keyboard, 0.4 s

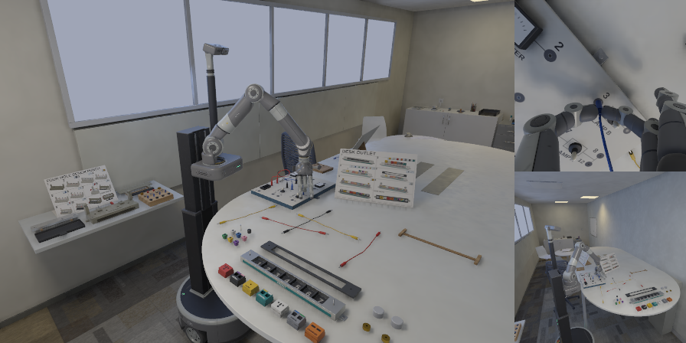R 255 744 1672, 0 100 -9, 1 -9 -100, 4, tips 0 -16 158, 30 100 175, 0 12 160, -30 101 175. Base. Camera 798, -1 35 94, 100 2 0

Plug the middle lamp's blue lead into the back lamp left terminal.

> d22 r12 z10 thumb 0 -9 1 middle 0 10 2 ring 0 -2 1
